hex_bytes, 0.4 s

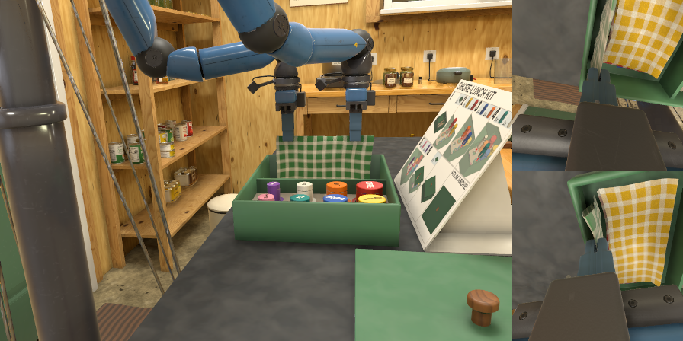R 242 221 1078, 0 100 0, -20 0 -98, 2. L 74 220 1113, 0 100 0, -19 0 -98, 2. Base. Camera 357, -1 27 96, 100 5 0

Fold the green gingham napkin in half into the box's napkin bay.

8009C6931800800800F797F59C7938800800800F79800800800
